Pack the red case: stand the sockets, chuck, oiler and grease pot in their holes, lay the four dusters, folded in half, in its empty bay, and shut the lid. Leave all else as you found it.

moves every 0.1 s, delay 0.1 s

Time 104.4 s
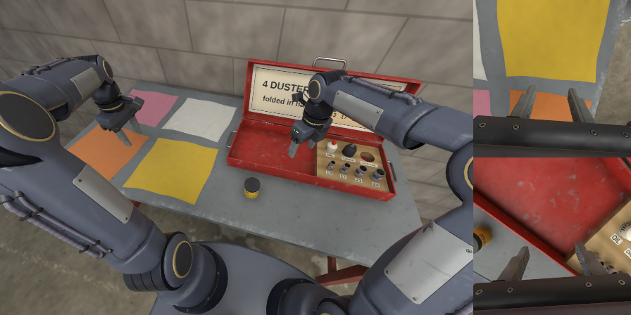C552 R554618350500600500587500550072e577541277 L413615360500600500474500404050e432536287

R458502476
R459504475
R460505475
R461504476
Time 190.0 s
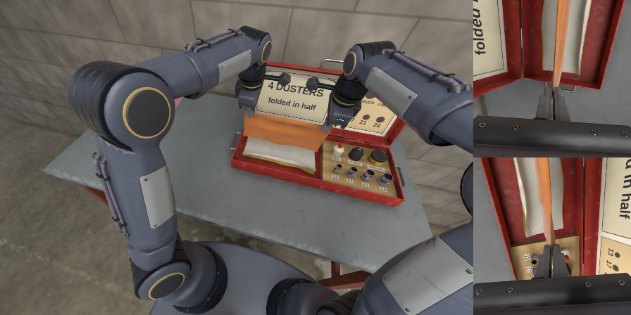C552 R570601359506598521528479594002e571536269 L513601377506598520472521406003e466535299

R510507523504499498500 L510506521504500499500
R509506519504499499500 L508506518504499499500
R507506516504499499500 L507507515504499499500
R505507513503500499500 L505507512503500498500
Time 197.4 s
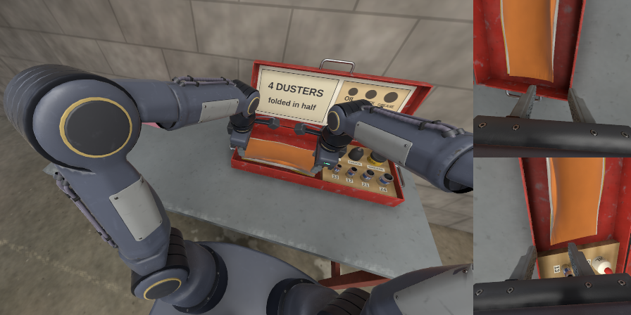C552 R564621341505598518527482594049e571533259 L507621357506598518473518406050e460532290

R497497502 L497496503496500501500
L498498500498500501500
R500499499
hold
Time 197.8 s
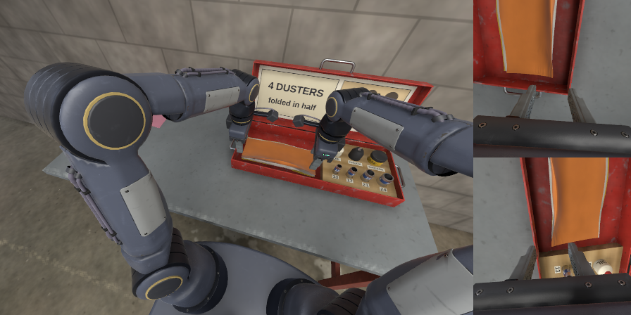C552 R563620342503599510527489596049e570534263 L505620359503599510472511405050e461533293

hold
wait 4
B500502500
B500507500
B500514500
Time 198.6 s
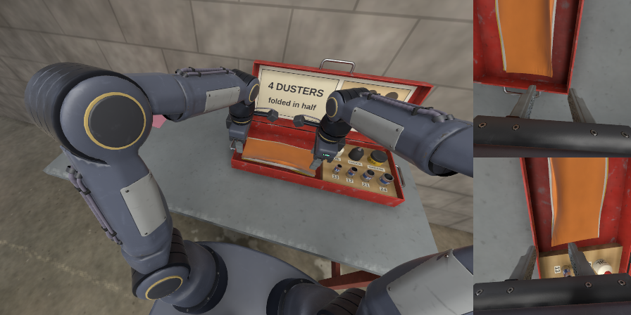C552 R563620342503599511527489596049e570534263 L505620359503599510472511405050e461533293

R499499500 B501522500
B501530500
B501538499
B501544499
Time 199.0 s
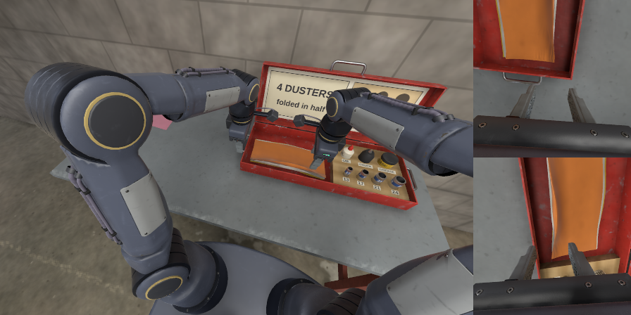C552 R563620342503599511527489596049e572534262 L505620359503599510472511405050e463533292

B501549500
B501554500
B501559499
B501562499
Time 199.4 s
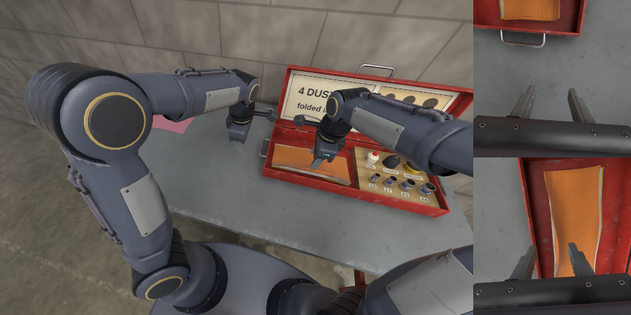C552 R563620342503599511527489596049e569534263 L505620359503599510472511405050e461533293

B501567500
B501569500
B501570499
B501570499
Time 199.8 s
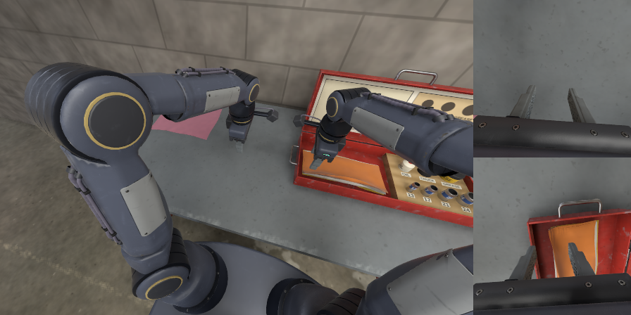C552 R563620342503599511527489596049e574534262 L505620359503599510472511405050e465533291

B502570499
B502569500
B501568500
B501566500
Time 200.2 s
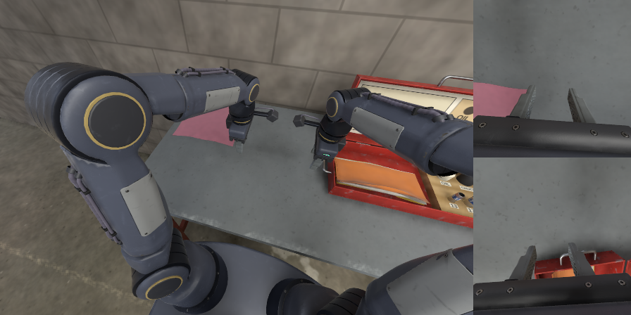C552 R563620342503599511527489596049e570534263 L505620359503599510472511405050e462533293

B501562499
B501557499
B501553499
B501546500
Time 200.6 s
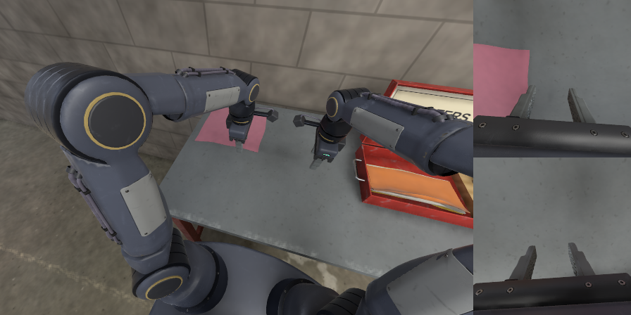C552 R563620342503599511527489596049e573534262 L506620359503599510472511405050e465533292

B501540500
L502499499 B501534500
B501526500
B500520500
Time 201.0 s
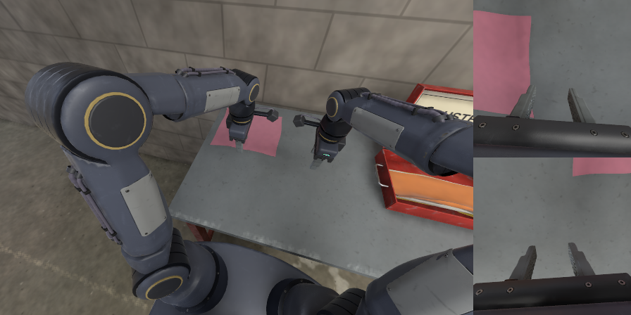C552 R563620342503599511527489596049e572534262 L506620359503599510472511405050e463533292

B500512500
hold
hold
hold
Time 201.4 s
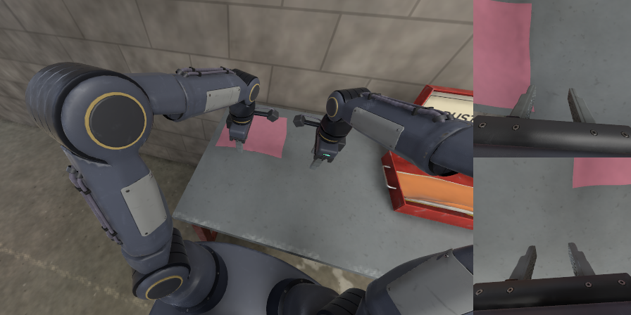C552 R564620342503599511527489596049e570534263 L506620359503599510472511405050e462533293

hold
hold
R493503514499500500500 L493503513
R487506528498500500500 L487506528499499501500
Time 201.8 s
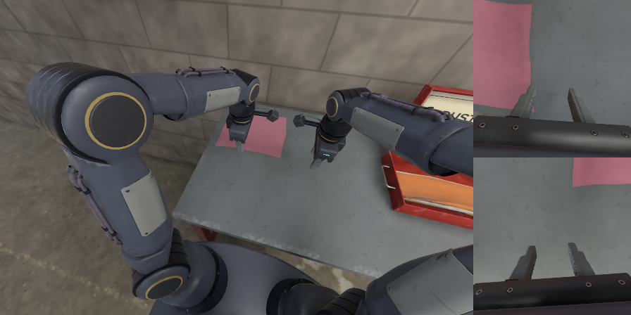C552 R563620343503599511527489596049e570534263 L505620359503599510472511405050e462533293

R484509535498499500500 L485509535498499501500
R486509533499499501500 L487510532498500500500
R487510532499500501500 L487510530499500500500
R488511531498500501500 L488510531499499501500
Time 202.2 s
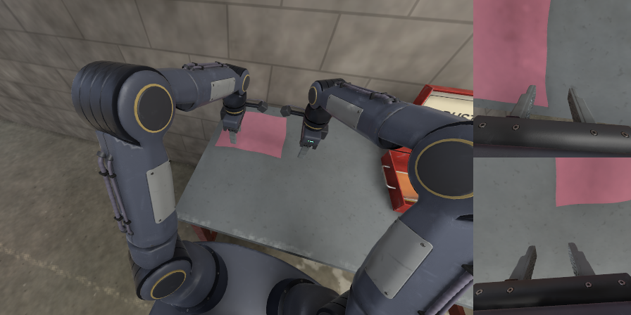C552 R557623356502600508527492596049e565539278 L500624372502600508473508404050e466537302

R490511531 L490511531
R492512532499499500500 L491513531499500500500
R492514533499499500500 L492514531498500500500
R493516533498499501500 L492515531498499501500
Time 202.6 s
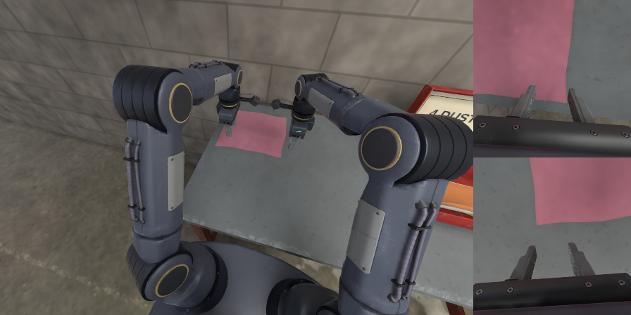C552 R552629372502600505526495596049e560548292 L495630387502600505474505404050e469543313

R494517534 L493517532498499501500
R495517532499499500500 L494517530499499500500
R496517528499499500500 L495517527499499500500
R497516524499500501500 L497515523
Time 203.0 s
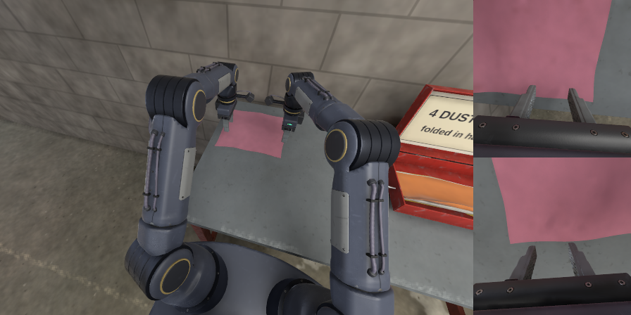C552 R550636385501600502525498597049e556563307 L492636400501600502475502403050e472554326

R499514519 L499513518499500501500
R499512514500500500500 L500512514
R500510511 L500510510
R500508507500500500500 L500508507
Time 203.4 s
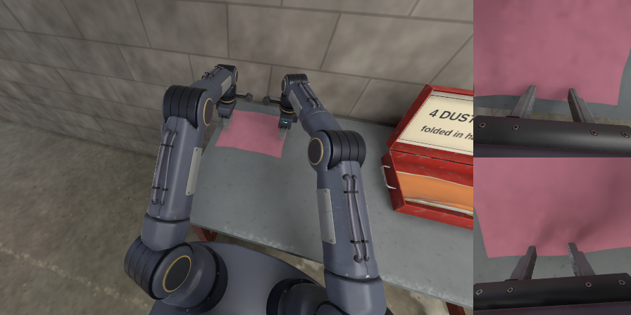C552 R549644394500600500525500597049e555577315 L491644409500600500475500403050e474564334

R501505503
L500501500
hold
L500499499
hold
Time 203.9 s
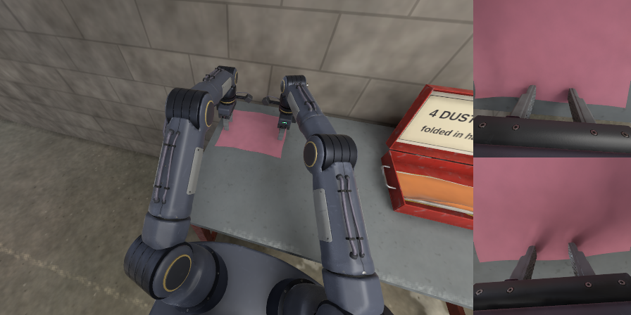C552 R549646396500600500525500597049e554583318 L491646411500600500475500403050e475567336

hold
L501499499
R501499497 L502498499
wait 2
R500499499
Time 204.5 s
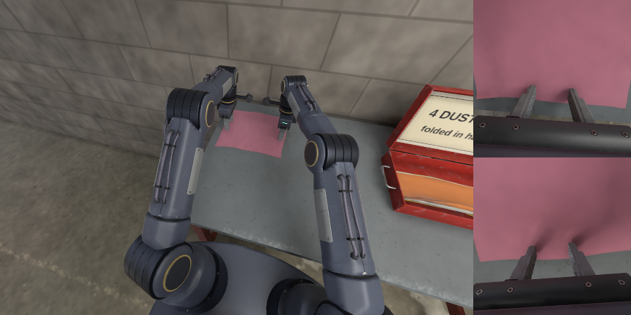C552 R549646396500600500525500597049e554582317 L491645411500600500475500403050e475567336

hold
R500500499 L500501498
R500502500 L499504497
R500504500 L499504498
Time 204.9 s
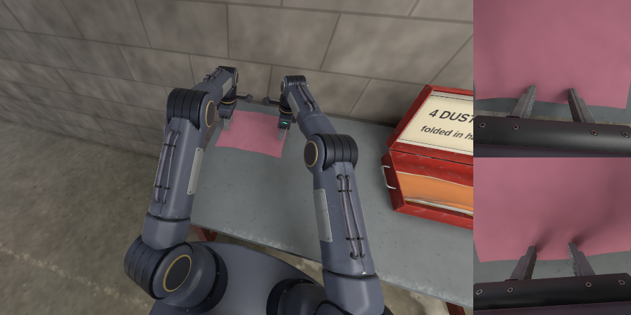C552 R549646396500600500525500597049e554583318 L491646411500600500475500403050e475567336

R501503499 L500502499
R501502498 L500502499
R500502498
R500502498500500500490 L500502499500500500490
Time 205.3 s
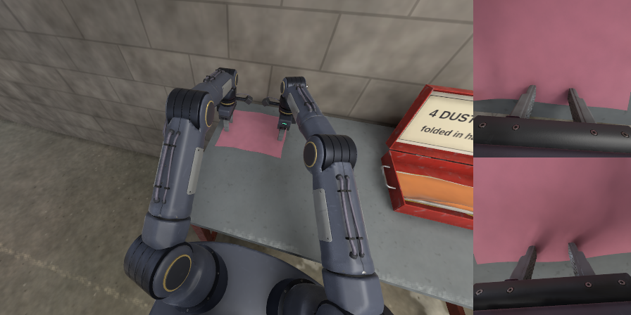C552 R549647397500600500525500597049e554584318 L491647411500600500475500403050e475567336

R500502498500500500490 L500502499500500500490
R500502498500500500490 L500502499500500500490
L500501499
R501502499500500500490
R501502499500500500490 L500501499500500500490
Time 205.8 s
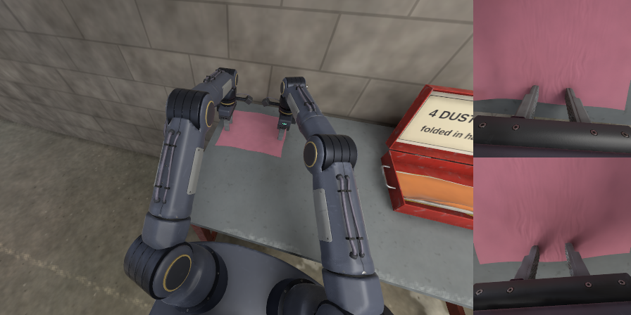C552 R549647397500600500525500597034e554583318 L491647411500600500475500403041e475567337

R501502499500500500490 L500501499500500500490
R500501499500500500490 L500501499500500500490
R500501499500500500490
R500502499500500500490 L500501499500500500490
